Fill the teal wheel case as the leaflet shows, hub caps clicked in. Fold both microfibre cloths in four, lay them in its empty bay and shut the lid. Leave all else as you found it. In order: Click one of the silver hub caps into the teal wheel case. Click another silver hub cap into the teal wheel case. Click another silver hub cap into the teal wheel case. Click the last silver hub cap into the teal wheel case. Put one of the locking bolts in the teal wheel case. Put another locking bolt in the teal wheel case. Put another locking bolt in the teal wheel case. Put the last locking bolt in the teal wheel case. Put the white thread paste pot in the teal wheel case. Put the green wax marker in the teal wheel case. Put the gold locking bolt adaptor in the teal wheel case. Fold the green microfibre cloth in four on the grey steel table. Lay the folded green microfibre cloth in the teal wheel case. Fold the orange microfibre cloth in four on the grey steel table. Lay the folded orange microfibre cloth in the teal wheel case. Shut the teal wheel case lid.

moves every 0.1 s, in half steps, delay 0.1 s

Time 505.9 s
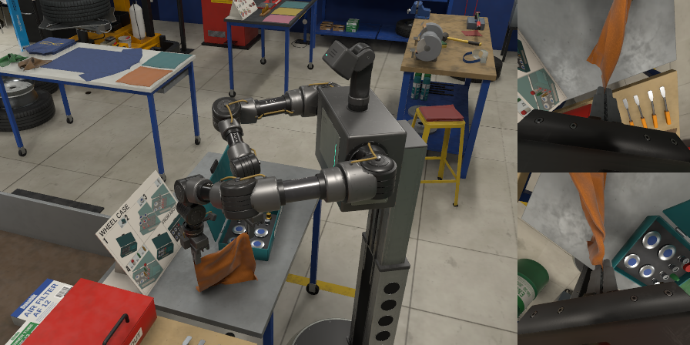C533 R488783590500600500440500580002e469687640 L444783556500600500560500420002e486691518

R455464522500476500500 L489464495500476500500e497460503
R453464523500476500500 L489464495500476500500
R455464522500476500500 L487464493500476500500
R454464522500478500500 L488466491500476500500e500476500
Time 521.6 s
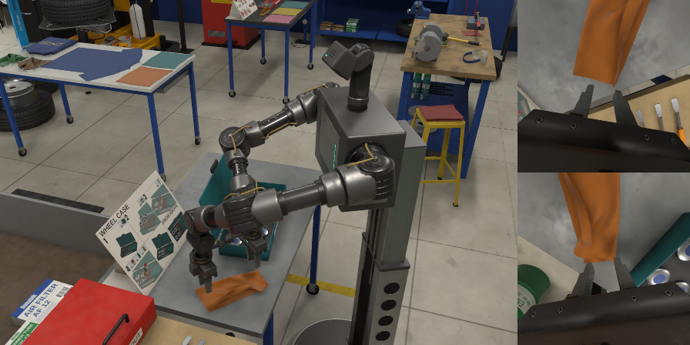C533 R491809580501600500445500583036e476714633 L450809551500600500555500417036e487703517

B500500528
R500500498 L500500498 B500500544
R502500494 L502500494 B500500550
B500500543
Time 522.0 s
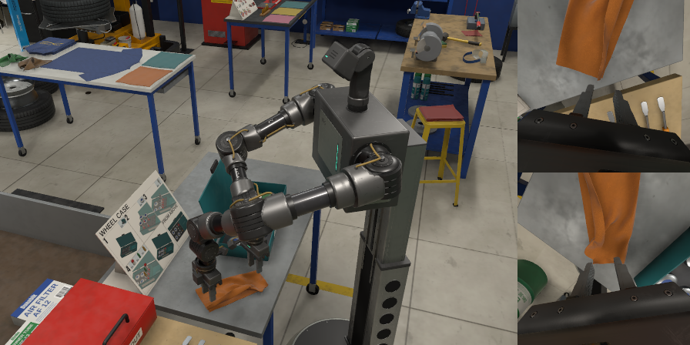C533 R493809572501600500437500578036e474714625 L455809538500600500563500422036e494703510

B500500528
hold
R498500510 L495498511
hold
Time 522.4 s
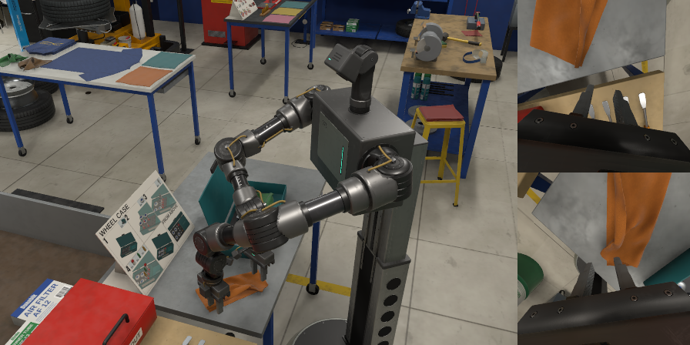C533 R496809564500600501432500573036e472714614 L460809528500600500568500427036e502703501

R499500502 L499500502
hold
hold
hold
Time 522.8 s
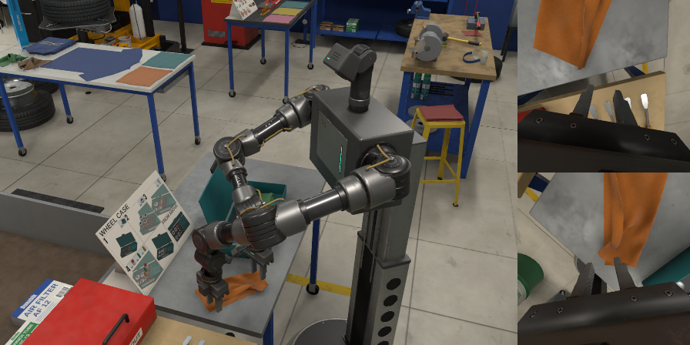C533 R496809565500600500432500573036e472714615 L460809529500600500568500427036e502703502

hold
hold
hold
R493498501500508500500 L501500498500494500500
